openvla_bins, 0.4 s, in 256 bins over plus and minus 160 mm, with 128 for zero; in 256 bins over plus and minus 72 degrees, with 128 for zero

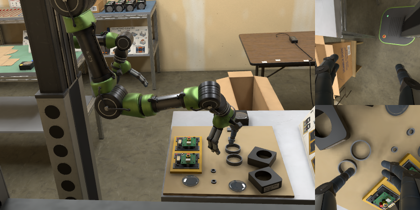R 241 146 1375, 6 89 45, -80 31 -51, 62, tips 0 -39 145, 12 40 147, -12 40 147. L -124 -80 1803, 39 84 38, -91 31 27, 126, tips 0 75 145, 12 -74 147, -12 -74 147. Base. Camera 1762, -6 -89 -45

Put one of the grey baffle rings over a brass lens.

148 140 121 127 121 124 137 128 118 129 128 135 128 128 133 128 128 128 128 128 128 128 255 128 128 128 128 128 128 128 128 128 128 128 128
